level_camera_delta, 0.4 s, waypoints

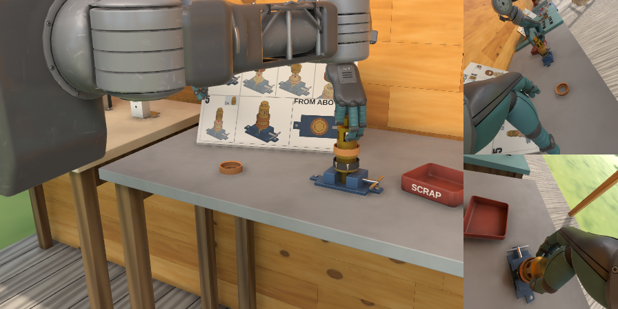R 234 350 1096, -3 96 27, 11 27 -96, 42, tips 15 19 124, 24 75 125, 6 77 125, -10 40 66. L -145 313 1306, 1 100 0, -96 1 29, 96, tips 15 12 123, 21 -106 124, 4 -106 125, -13 -107 122. Base. Camera 483, -1 34 94, 100 4 0

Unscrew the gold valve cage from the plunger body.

R499500501500454500472t504544483i497476493m499479493r500500495 L500500500 B500500500
